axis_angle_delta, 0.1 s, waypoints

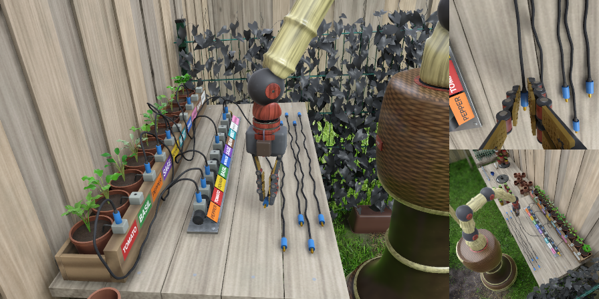R 538 262 58, 1 5 -100, -99 16 0, 12. Base. Camera 524 1026 579, 13 -88 -45, -99 -11 -7

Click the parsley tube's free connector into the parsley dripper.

position: 1.9 -1.8 4.9; rotation: -0.89 0.17 0.42 4.8; gripper: 0.0
base: 0.0 0.0 0.0
